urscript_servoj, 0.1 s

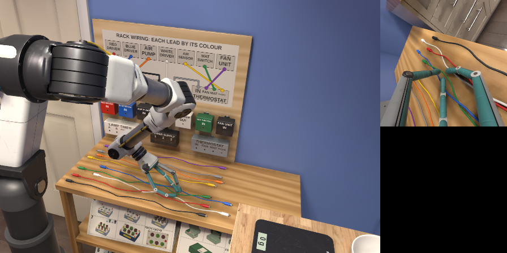R joints 63 25 -126 85 61 -93 1, 426 -330 765, -12 -74 -67, 11 66 -75, 18, tips 0 -16 199, 14 5 199, -14 7 199. Torso joints 515. Base. Camera -521 -507 1629, 86 12 -50, 17 -99 4
servoj([1.0982, 0.4308, -2.1964, 1.4868, 1.0581, -1.6279, 0.0139])
rq_move(228)
set_thumb([0.000, -0.016, 0.199])
set_index([0.014, 0.005, 0.199])
set_middle([-0.014, 0.007, 0.199])
set_torso([0.515])
set_base([0.000, 0.000, 0.0000])

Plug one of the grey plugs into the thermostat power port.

servoj([1.0979, 0.4323, -2.1988, 1.4815, 1.0546, -1.6232, 0.0115])
rq_move(241)
set_thumb([0.000, -0.012, 0.199])
set_index([0.009, 0.006, 0.200])
set_middle([-0.009, 0.006, 0.199])
set_base([0.000, 0.000, 0.0001])
